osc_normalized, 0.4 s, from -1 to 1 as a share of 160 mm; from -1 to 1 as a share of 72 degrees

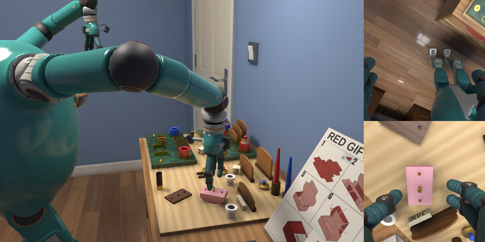R 366 -493 79, 0 1 -100, 84 54 0, 60, tips 0 -39 145, 12 38 147, -12 38 147. L 358 253 383, 0 -1 -100, 0 -100 1, 126, tips 0 75 145, 12 -74 147, -12 -74 147. Base. Camera -181 -1047 507, 59 75 -31, 78 -62 -3

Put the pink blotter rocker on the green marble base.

[-0.013, -0.042, -0.051, 0.006, -0.001, -0.024, 0.03, 0.000, 0.000, 0.000, 0.000, 0.000, 0.000, 0.000, 0.000, 0.000, 0.000, 0.000, 0.000, 0.000, 0.000, 0.000, -1.00, 0.000, 0.000, 0.000, 0.000, 0.000, 0.000, 0.000, 0.000, 0.000, 0.000, 0.000, 0.000]
